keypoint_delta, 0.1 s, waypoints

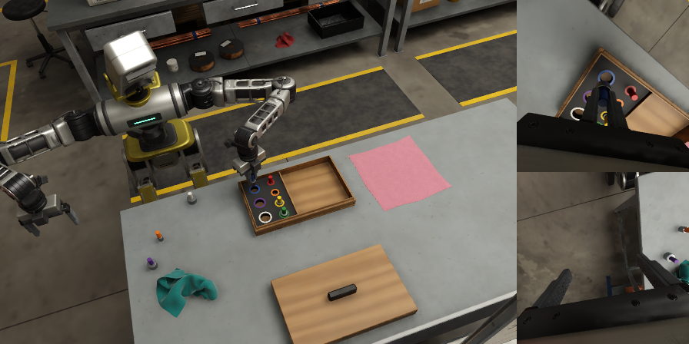R -710 1025 640, 0 100 0, 95 0 30, 110. L -110 1127 876, 0 100 0, 77 0 64, 14. Base. Camera 1238, -6 78 62, 100 8 0

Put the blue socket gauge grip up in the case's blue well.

R501500499 L504532508487500491509500509 B500500500
